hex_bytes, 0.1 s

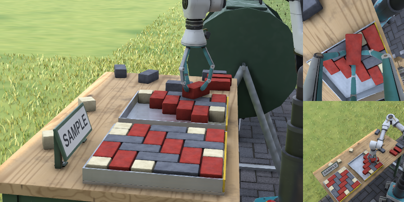R 149 434 1693, 1 100 1, 37 1 -93, 52, tips 0 -32 199, 28 18 199, -27 15 198. Base. Camera 518, 0 28 96, 100 -2 0

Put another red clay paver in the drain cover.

80A808802800800800CBB800800800800800800800800800800800800
